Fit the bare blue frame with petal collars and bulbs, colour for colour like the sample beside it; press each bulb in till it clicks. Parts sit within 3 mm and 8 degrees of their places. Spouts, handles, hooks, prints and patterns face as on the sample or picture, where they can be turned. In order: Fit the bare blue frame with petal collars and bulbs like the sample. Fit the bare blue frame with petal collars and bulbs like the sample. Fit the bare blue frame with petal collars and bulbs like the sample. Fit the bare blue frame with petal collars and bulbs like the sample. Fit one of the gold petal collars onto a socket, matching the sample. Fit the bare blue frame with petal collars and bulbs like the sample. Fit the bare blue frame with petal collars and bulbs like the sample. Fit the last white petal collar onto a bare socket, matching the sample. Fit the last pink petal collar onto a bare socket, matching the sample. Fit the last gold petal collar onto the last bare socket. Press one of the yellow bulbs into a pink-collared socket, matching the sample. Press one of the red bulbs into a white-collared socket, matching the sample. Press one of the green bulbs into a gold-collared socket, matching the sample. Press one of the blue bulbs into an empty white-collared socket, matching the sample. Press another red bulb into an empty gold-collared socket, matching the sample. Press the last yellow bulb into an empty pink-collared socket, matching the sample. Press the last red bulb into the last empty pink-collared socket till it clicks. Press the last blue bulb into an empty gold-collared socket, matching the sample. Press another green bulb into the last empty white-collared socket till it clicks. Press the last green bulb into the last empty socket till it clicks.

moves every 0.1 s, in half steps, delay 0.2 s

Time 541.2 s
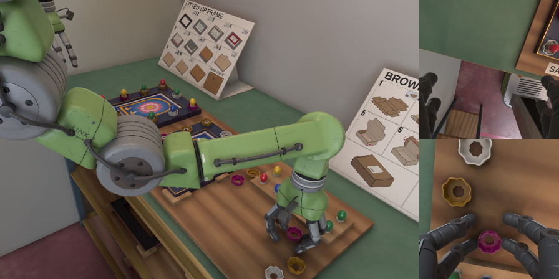C534 R547640364500600500420500560031t518477646i518525647m482523647r482477647e471579349 L379605508500600500580500439126t518574647i518426647m482426647r482574647e377563433

R496466504500502500500t500500501m500501500r500501500
R492456523500506500500t500499500m500501500
R487450546500508500500m500501500
R480460573500512502500m500499500
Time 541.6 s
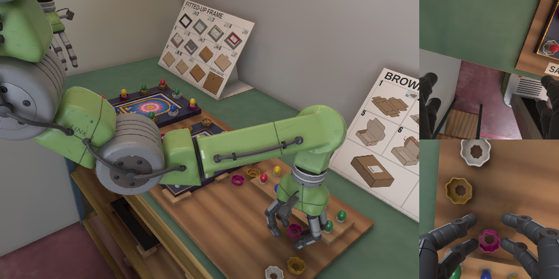C534 R547635365501600500420500561029t518478647i518523646m482522647r482478647e471578350 L379605508500600500580500439126t518574647i518426647m482426647r482574647e377563433

R472474592500518502500m500499500
R468488600500522500500t500501500
R469496602500522500500
R469500602500522500500
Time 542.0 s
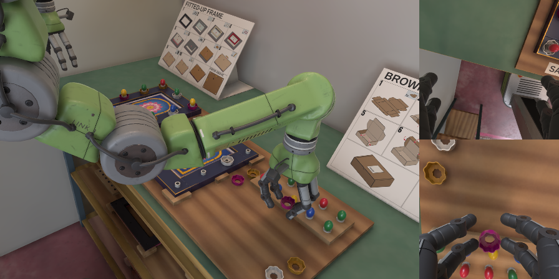C534 R542627382500600500427500569029t518477646i518522646m482523647r482478647e471577355 L379605508500600500580500439126t518574647i518426647m482426647r482574647e377563433

R471500602502524500500
R471500602502524500500
R471498602502522502500
R470498600502520502500
